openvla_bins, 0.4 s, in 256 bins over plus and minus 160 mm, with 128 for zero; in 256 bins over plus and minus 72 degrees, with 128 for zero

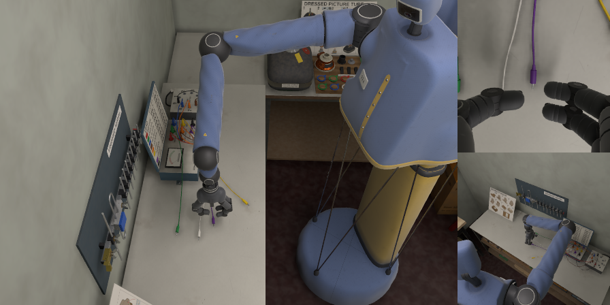R -64 245 1904, 2 63 77, 100 -7 3, 22, tips 0 -23 158, 15 22 160, -15 22 160. Base. Camera 2503, -2 -64 -77

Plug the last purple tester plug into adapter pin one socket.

127 136 158 128 128 128 38 128 128 128 128 128 128 128 128 128 128 128 128
